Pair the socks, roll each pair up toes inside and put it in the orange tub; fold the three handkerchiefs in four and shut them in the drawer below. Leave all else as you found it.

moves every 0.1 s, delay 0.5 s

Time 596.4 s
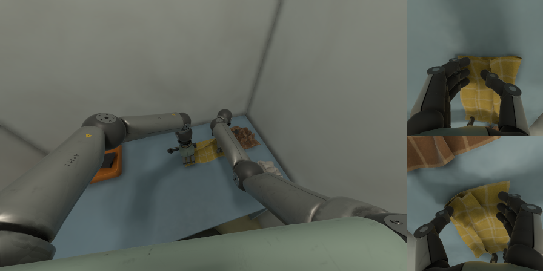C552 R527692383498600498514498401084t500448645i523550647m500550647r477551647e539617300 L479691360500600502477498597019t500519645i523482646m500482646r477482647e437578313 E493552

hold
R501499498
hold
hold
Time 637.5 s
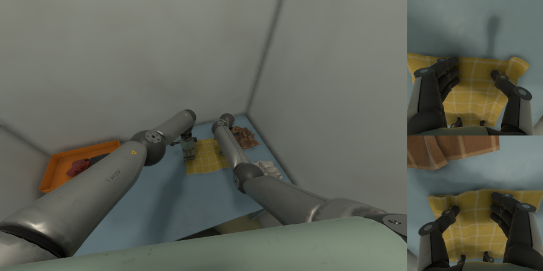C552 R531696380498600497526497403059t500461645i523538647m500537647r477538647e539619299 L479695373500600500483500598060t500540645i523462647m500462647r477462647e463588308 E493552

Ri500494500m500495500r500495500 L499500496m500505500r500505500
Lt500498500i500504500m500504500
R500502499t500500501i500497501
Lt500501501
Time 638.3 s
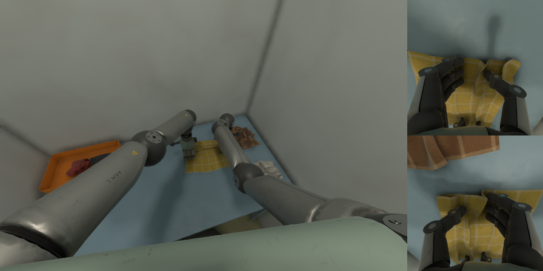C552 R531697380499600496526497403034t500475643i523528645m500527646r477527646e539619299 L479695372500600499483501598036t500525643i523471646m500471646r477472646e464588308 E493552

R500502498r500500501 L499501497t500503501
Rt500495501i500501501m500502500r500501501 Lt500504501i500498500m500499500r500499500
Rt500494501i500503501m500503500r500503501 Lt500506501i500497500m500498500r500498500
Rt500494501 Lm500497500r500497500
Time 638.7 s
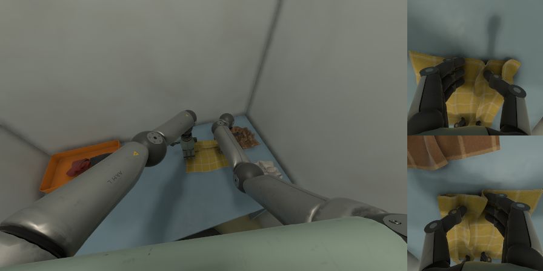C552 R531697380499600496526497403033t500476643i523527646m500526646r477526646e539618299 L479695372500600499483501598034t500525643i523473646m500473646r477472646e464588308 E493552

Rt500494501i500503500m500502500 L499500497t500507501
Rt500496501i500502500m500499500r500499500 Lt500504501m500499500r500499500
Rm500499500 L499501496i500501500m500501500r500501500
Ri500501501 Lt500498500
Lt500494500i500503500m500504500r500504500
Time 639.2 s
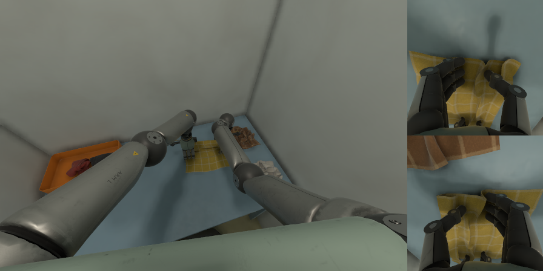C552 R531696380499600497526497403037t500473644i523527646m500528647r477528647e539619299 L479695372500600499483501598037t500526644i523472646m500472646r477472646e464588308 E493552

L498500496t500489498i500505499m500505499r500506499
R501502498t500501501i500498500m500497500r500497500 Lt500489498i500506499m500506499
Rt500503500m500498500 Lt500490498i500506499m500506499r500506499
Rt500508498i500495499m500496499r500495499 L499500497t500495499
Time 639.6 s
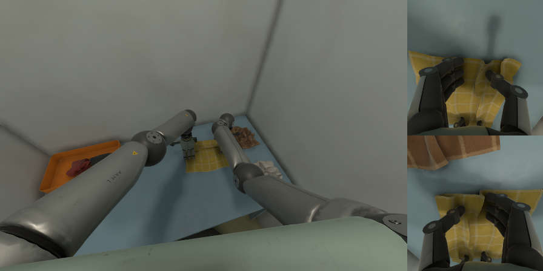C552 R531696380499600497526497403039t500472644i523528646m500528647r477528647e539619299 L479695373500600499483501598040t500529644i523471646m500471646r477471646e464588308 E493552

Rt500512497i500493499m500494499r500494498 L499500497t500499500r500503500
Rr500494498 Lt500501502i500501501m500501501
R500501498t500506499 L499501497t500503502r500500501
Rt500501500r500498500
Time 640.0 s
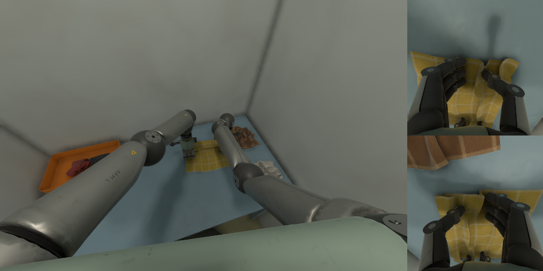C552 R531696380499600497526497403037t500472644i523527646m500527647r477526647e539619299 L479695372500600499483501598026t500520643i523476645m500476645r477476645e463588308 E493552

R500501499t500499501r500499501 L499501497
R500502499t500497502i500500501r500500501
Rt500497502m500500501r500501501 Lt500503502
Rt500497502 L499500497
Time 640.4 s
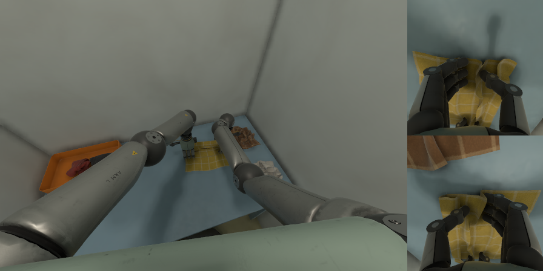C552 R531697380499600496526497403022t500482642i523522645m500521646r477520645e539619299 L479695372500600499483501598020t500517643i523479645m500479645r477480645e464588308 E493552

hold
Rt500497501 L499501498t500504501
Rt500496501i500501500m500501500r500502500 Lt500505501i500499500m500499500r500499500
R501502498t500495501i500502500m500502500r500503500 Lt500507501i500498500m500498500r500498500
Rt500494501 Lt500507501
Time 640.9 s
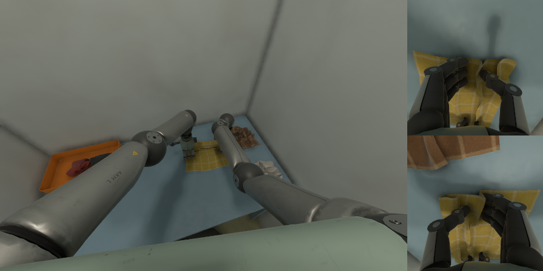C552 R531697380499600496526497403021t500482643i523521645m500521646r477519646e539618299 L479695372500600499483501598021t500518643i523479646m500479646r477480646e464588308 E493552

Ri500502501 Lt500507502i500498501m500498501r500498501
R500502498t500495502i500502502 Lt500505502i500498501m500498501
Rt500497501i500502501 Lt500502501
Rt500502500i500499500m500498500r500498500 L499500496t500497500i500502500m500502500r500502500
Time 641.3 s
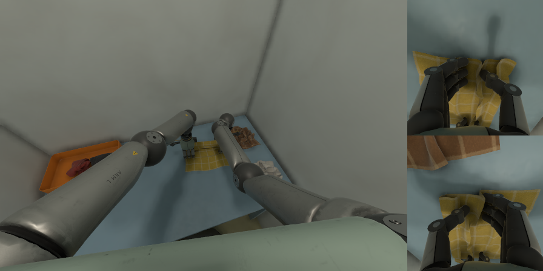C552 R531697380499600496526497403022t500481644i523521646m500521646r477520646e539618299 L479695372500600499483501598021t500518644i523479646m500479646r477479646e464588308 E493552

Rt500508498i500497499m500496499r500496499 Lt500493498i500504499m500504499r500504499
Rt500510497i500496499m500494499r500494499 L499501496t500491498i500505499m500505499r500505499
Rt500509497i500495499 Lt500491497i500505499m500505499r500505499
Rt500507498m500496499r500496499 Lt500493498i500504499m500505499r500505499
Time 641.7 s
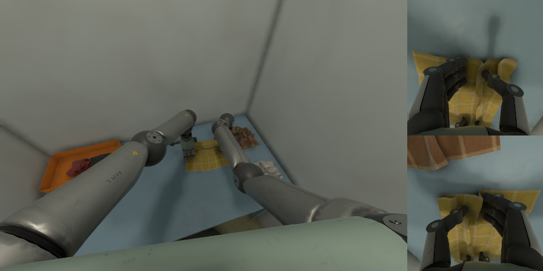C552 R531696380499600497526497403027t500478644i523522646m500522646r477523646e539619299 L479695373500600499483501598026t500522644i523477646m500477646r477478646e464588308 E493552

Rt500505499i500496500m500496499r500497499 Lt500494498i500504499m500505499r500504499
Rr500497500 Li500504499r500504499
Rt500503500i500497500m500497500r500497500 Lt500496500i500503500m500503500
R501502498t500503500m500497500 L499500497
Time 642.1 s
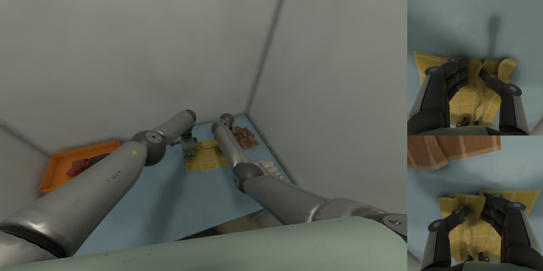C552 R531697380499600496526497403017t500484642i523519645m500519645r477519645e539618299 L479695372500600499483501598017t500516643i523481646m500481646r477481646e464588308 E493552

Ri500498500r500497500 L499501497t500499501
Ri500498501r500498500 Lt500501501i500500501r500501501
Rt500499501i500499501m500499501r500499500 Lt500503501m500500501r500500501
R500502499t500497502i500501502m500500501r500501501 Lt500504502i500499502
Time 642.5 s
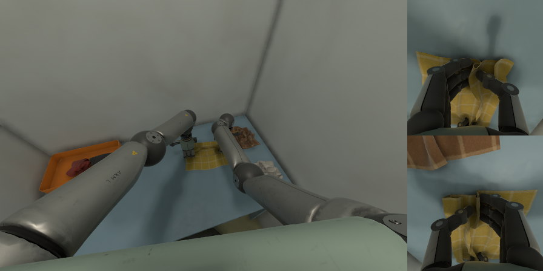C552 R531697380499600496526497403007t500490641i523515644m500515645r477515645e539618299 L479696372500600499483501598006t500510641i523485644m500485645r477486645e464588307 E493552

Rt500501500i500499501m500499500r500499500 Lt500501501i500500501m500500501r500500501
Rt500501500m500499500 L499501498
Rt500504499i500498500m500497500r500497500 L499501498t500495499i500502500m500503500r500503500
Rt500505499i500498500 Lt500494498i500503499m500504499r500504499
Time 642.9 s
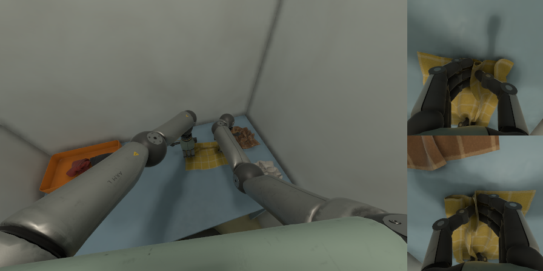C552 R531697380499600496526497403003t500491641i523513644m500512645r477512645e539619299 L479696372500600499483501598004t500509642i523487645m500487645r477487645e464589308 E493552

Ri500498500r500497499 Lt500494498i500504499
Rt500504498i500498500m500497499r500497499 L499500498t500495498m500504499r500503499
Rt500504498i500498500
R500501498 L499500497i500502500r500502500
Rm500496500 L499501497
R501502498
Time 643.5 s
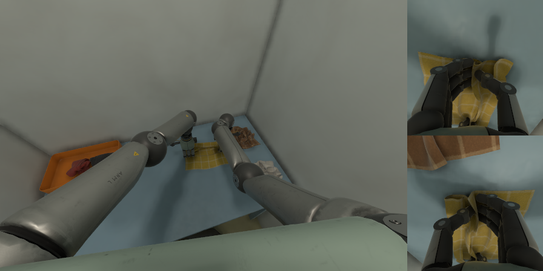C552 R531697380499600496526497403000t500493642i523511644m500511645r477511645e539618299 L479696372500600499483501598001t500507642i523489645m500488645r477490645e464588308 E493552

Lt500496498m500504500
Ri500499500r500498500 L499500497
Li500501500r500501500
Lt500495498
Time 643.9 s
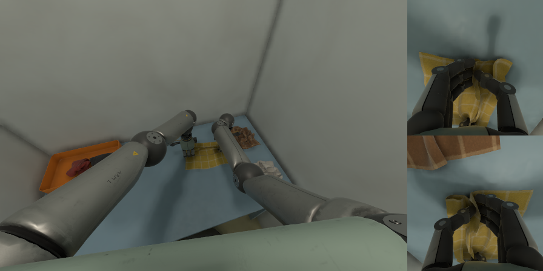C552 R531697380499600496526497403000t500493642i523509644m500511645r477509645e539618299 L479696372500600499483501598000t500506642i523491644m500489645r477492644e464588308 E493552

Rt500505498 Lm500504499
hold
Lm500505499
R501500498501501500500m500496499 L498501495i500501500r500501500
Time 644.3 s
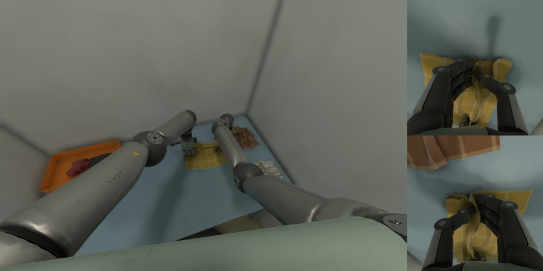C552 R531697380499600496526497403000t500493642i523508644m500510645r477509645e539618299 L479696372500600499483501598000t500506642i523492644m500489645r477492645e464588308 E493552

R501497498502502500500i500499500 L498497495502500500500
R501493497503502501500 L498493495503500501500
R500488497504503501500m500495499 L498487497504500501500
R500484496506504501500r500499500 L500481497506500500500t500495498r500501500
R501482496506505501500i500499500 L500479497507500500500e465492504
R501483495506504501500t500505498 L500481497507500501500t500495498
R501483497507502501500r500499499 L500483497507500501500i500501500m500506499
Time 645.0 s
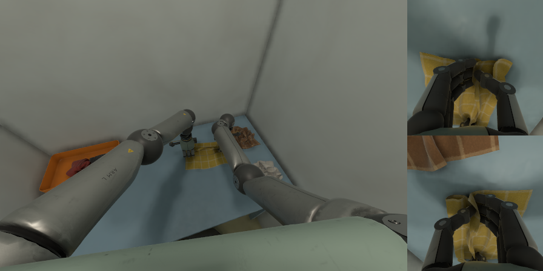C552 R531696379498600498525498403000t500493642i523508644m500511645r477508645e539619298 L479695371500600500483500598000t500506642i523493644m500489645r477493645e458587309 E493552

R501483497507501501500m500494498 L500483497507500501500
R501483497507500501500i500499500r500499500 L500483497506500501500t500495498
R501483497507500501500 L500483497507500501500t500494498m500507498r500501500
R501483497507500501500 L500483497507500501500i500501500
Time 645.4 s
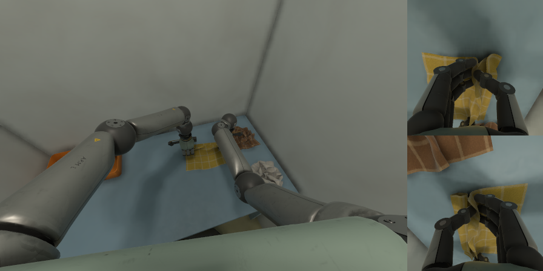C552 R531691378497600505519506402000t500494642i523507644m500511646r477507645e541624292 L479689371498600508482492598000t500506642i523493644m500488646r477494645e441582312 E493552

R500483497507500501500t500505498r500499500 L500483498507500501500
R500483497506500501500 L500483498507500501500t500494497m500508497r500502499
R501483497506500502500 L501484497507500501500i500501500
R501483497507500502500i500499500m500493498 L500484497506500501500
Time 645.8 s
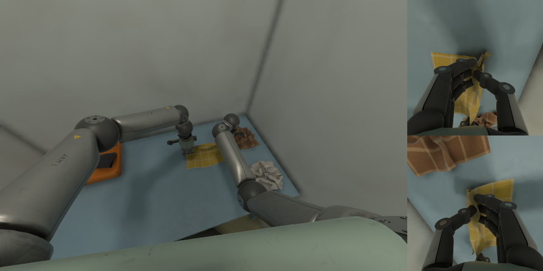C552 R531683378495599516517517403000t500494642i523507644m500511646r477506644e543628286 L479682370497598518483481597000t500505642i523494644m500488647r477494645e431579312 E493552

R501483497507500501500 L500483497506500502500
R500483497506500501500 L500483497507500502500
R501484497506501501500t500506498r500499500 L501484497506500501500
R501486497505501501500 L500486497505500501500
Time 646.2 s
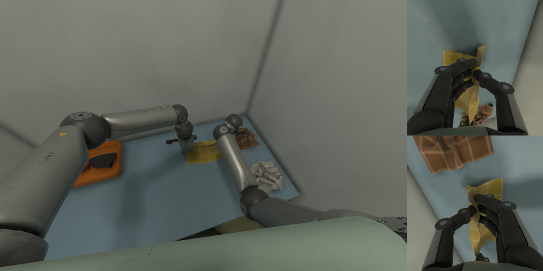C552 R531676378494596527516527405000t500494642i523506644m500511646r477506645e545631282 L479675370495596529483471594000t500505643i523495644m500488647r477495645e425575312 E493552

R500489498504500500500e502503495 L500489498504500501500
R500491498503500500500m500492497r500499499e501503497 L500492498503500500500
R500495498502500500500t500506497i500498499r500498499e498501498 L500495498502500500500
R500497499
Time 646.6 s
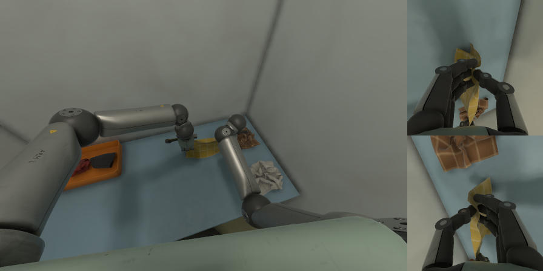C552 R532669377491593536516537408000t500494642i523506645m500511646r477506645e546633277 L479667369493592538484461591000t500505643i523495644m500488647r477495644e422572312 E493552

Rr500499500 L500499499
Ri500499500
hold
hold
